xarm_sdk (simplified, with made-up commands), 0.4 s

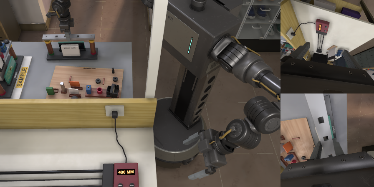R 441 -542 157, 0 0 -100, -56 -83 0, 36. L 498 454 383, 47 -33 -82, 57 82 0, 110. Base. Camera 867 605 1226, -38 -44 -81, -79 61 4
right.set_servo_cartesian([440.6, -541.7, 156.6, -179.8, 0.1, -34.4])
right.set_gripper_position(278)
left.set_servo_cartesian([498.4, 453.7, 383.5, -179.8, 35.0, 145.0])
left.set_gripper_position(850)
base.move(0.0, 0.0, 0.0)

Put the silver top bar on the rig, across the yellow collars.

right.set_servo_cartesian([440.9, -541.0, 147.0, -179.8, 0.2, -34.6])
right.set_gripper_position(201)
left.set_servo_cartesian([498.3, 454.2, 383.3, -179.8, 35.0, 145.0])
